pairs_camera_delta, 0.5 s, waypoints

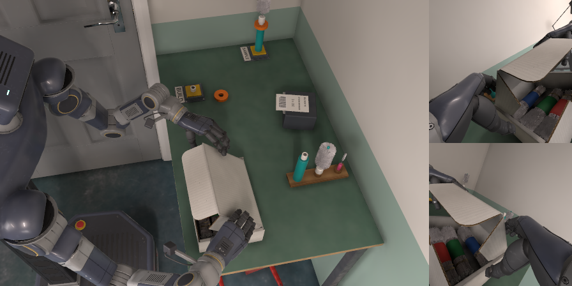R 41 229 1093, 16 -1 99, 61 -79 -11, 85, tips 15 -3 125, 21 97 126, 4 97 125, -13 97 121, -28 97 106. L -14 29 1236, 39 83 40, -80 9 59, 85, tips 15 3 125, 21 -99 126, 4 -95 125, -13 -97 122, -27 -95 107. Base. Camera 1163, 0 -58 -82

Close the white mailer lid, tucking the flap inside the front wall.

R: position x=-33 y=-32 z=-33 rotation rx=-9.9 ry=-0.6 rz=-0.8 grip=-14 thumb thumb_x=+0 thumb_y=+2 thumb_z=+0 index index_x=+0 index_y=-2 index_z=+0 middle middle_x=+0 middle_y=-2 middle_z=+0 ring ring_x=+0 ring_y=-3 ring_z=+1 little little_x=+0 little_y=-1 little_z=+1 | L: position x=+1 y=+5 z=+4 rotation rx=+1.0 ry=+1.9 rz=-0.8 grip=-15 thumb thumb_x=+0 thumb_y=-10 thumb_z=+0 index index_x=+0 index_y=+2 index_z=+0 middle middle_x=+0 middle_y=+5 middle_z=+0 ring ring_x=+0 ring_y=+7 ring_z=+0 little little_x=+0 little_y=+5 little_z=+2 | base forward=+0 left=+0 turn_left=+0.0
